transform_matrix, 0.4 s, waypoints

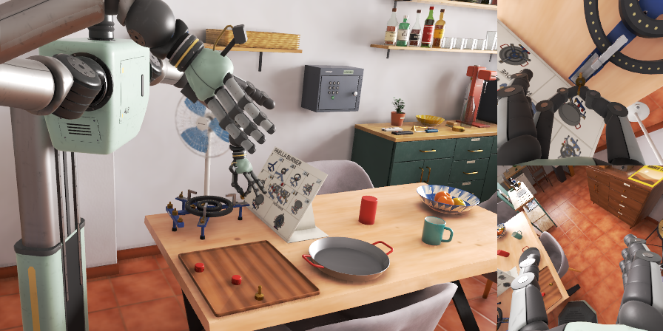R 497 -411 642, 79 9 -60, -4 -98 -19, 126, tips 0 -75 145, 23 74 147, 0 74 147, -23 74 147. L 384 631 113, 18 -15 -97, -91 36 -22, 0, tips 0 6 144, 23 -78 145, 0 -7 146, -23 -87 141. Base. Camera 538 -1171 789, -7 95 -29, 99 10 6
right matrix: 0.609 -0.037 0.792 0.497 -0.176 -0.980 0.089 -0.411 0.773 -0.194 -0.604 0.642; gripper: 0.126; thumb: 0.000 -0.075 0.145; index: 0.023 0.074 0.147; middle: 0.000 0.074 0.147; ring: -0.023 0.074 0.147
left matrix: -0.386 -0.906 0.175 0.384 -0.920 0.363 -0.150 0.631 0.072 -0.219 -0.973 0.113; gripper: 0.000; thumb: 0.000 0.006 0.144; index: 0.023 -0.078 0.145; middle: 0.000 -0.007 0.146; ring: -0.023 -0.087 0.141
base: 0.000 0.000 0.000

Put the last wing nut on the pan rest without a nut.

right matrix: 0.608 -0.037 0.793 0.496 -0.176 -0.980 0.089 -0.410 0.774 -0.194 -0.603 0.642
left matrix: 0.221 -0.959 0.175 0.384 -0.957 -0.248 -0.149 0.633 0.186 -0.134 -0.973 0.112; thumb: 0.000 -0.026 0.120; middle: 0.000 0.041 0.101
